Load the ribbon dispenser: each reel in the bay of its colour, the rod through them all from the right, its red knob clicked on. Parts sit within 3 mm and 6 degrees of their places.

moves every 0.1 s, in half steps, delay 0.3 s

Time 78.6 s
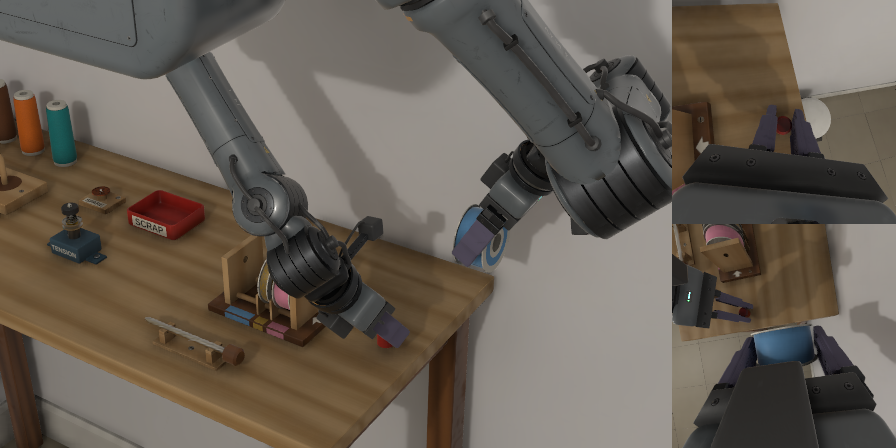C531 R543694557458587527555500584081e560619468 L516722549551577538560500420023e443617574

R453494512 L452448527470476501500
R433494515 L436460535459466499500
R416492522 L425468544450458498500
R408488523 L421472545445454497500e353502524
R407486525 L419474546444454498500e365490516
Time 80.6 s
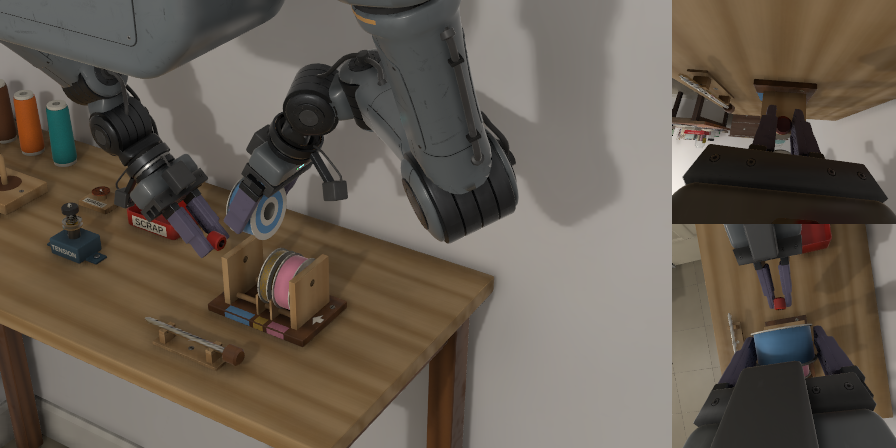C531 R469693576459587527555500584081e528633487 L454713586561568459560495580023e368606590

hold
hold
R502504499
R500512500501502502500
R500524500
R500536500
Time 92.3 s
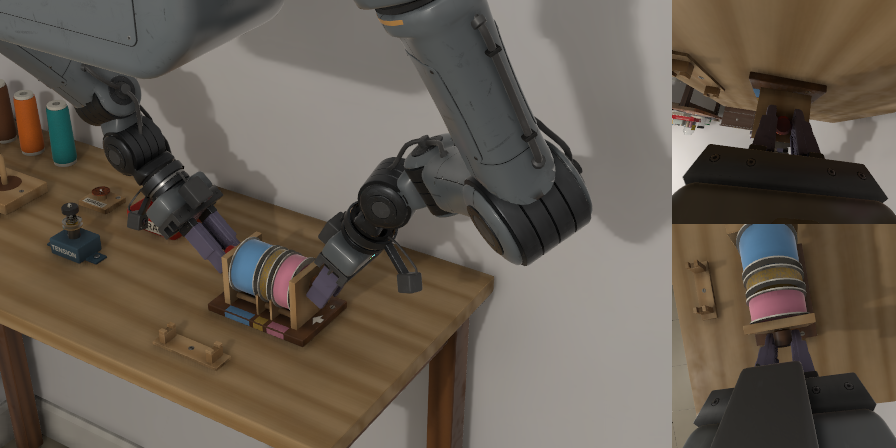C531 R492716561458586528555500583023e543630474 L461716581564564458555500583023e373612587

hold
hold
hold
hold
hold
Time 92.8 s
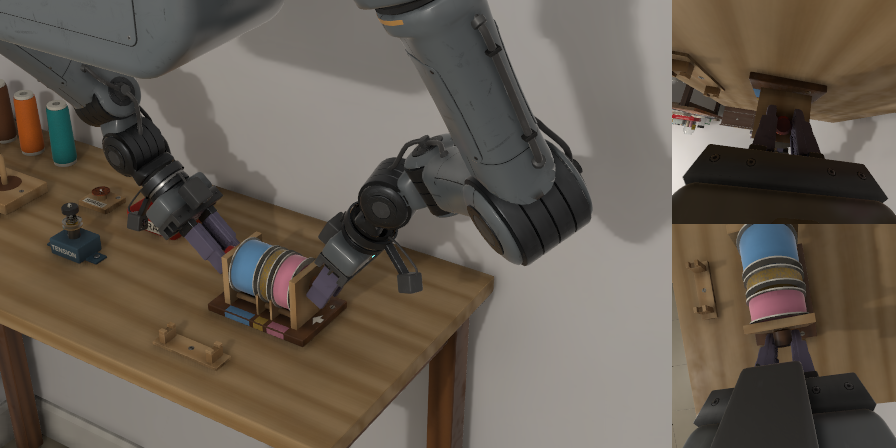C531 R492716561458586528555500583023e543630474 L461716581564564458555500583023e374612587

L498498501
R503496497 L496494501
R507488495 L493490505
R513476491 L487478509
R520464486 L480464514
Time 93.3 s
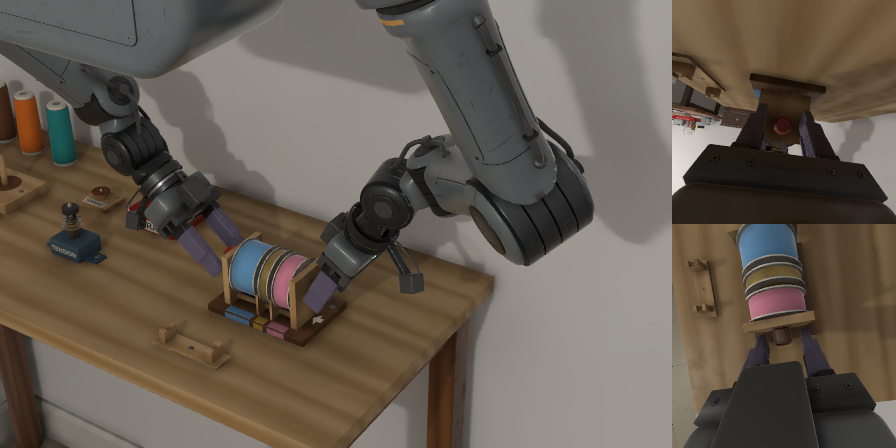C531 R493716561458586528555500583047e543630473 L460716582564564458555500583047e373612587

R528452483 L471452520
R533444479 L467442521
R533446479 L469444520
R527452481 L472452517
R519464488 L481464512
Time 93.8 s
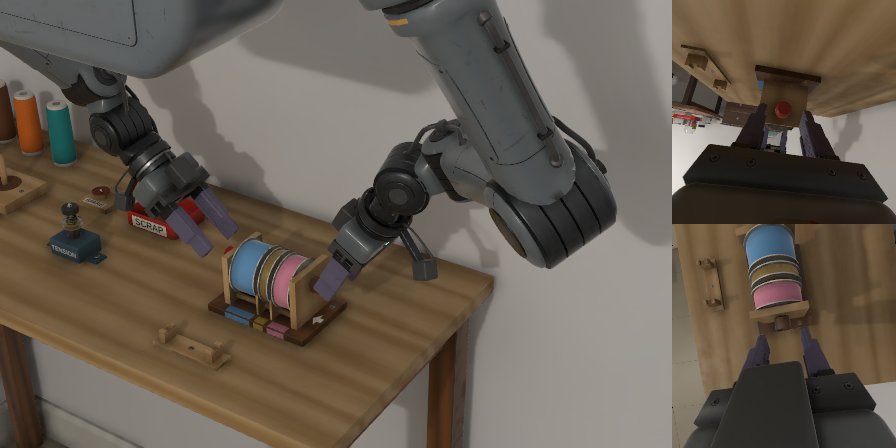C531 R498707557458586528555500583047e548628468 L456708585564564458555500583047e366606589

R512478493 L488478507
L495490504
R502498499
hold
hold
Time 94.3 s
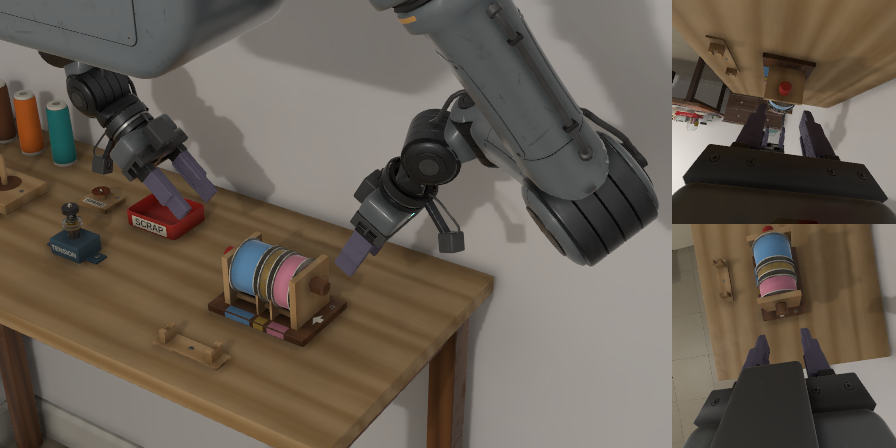C531 R504696553458586528555500583047e555623463 L449696589564564458555500583047e358597590

L500500500
hold
hold
hold
hold
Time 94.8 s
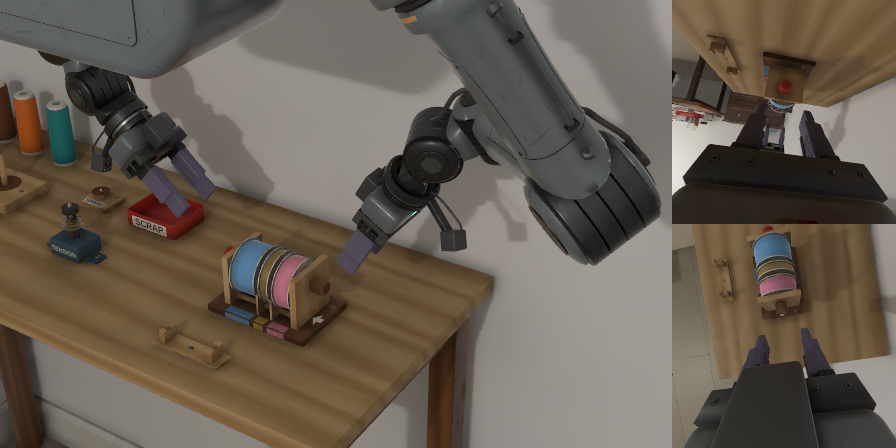C531 R504696553458586528555500583047e555623463 L449696589564564458555500583047e358597590

hold
hold
hold
hold
hold
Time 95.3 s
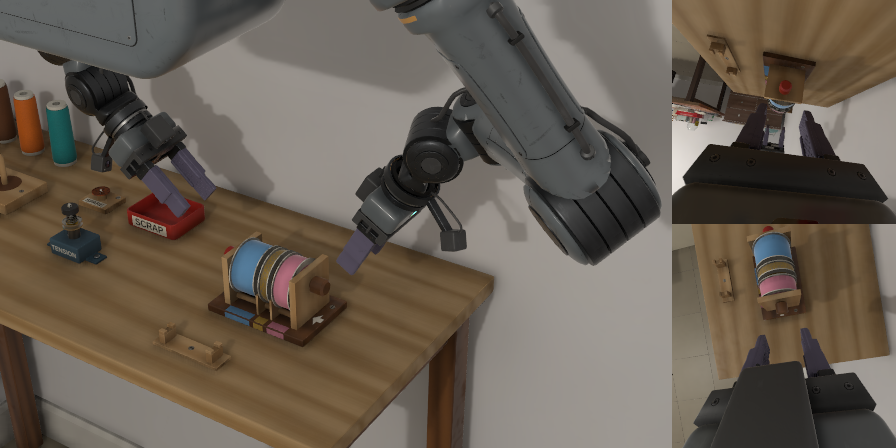C531 R504696553458586528555500583047e555623463 L449696589564564458555500583047e358597590

done
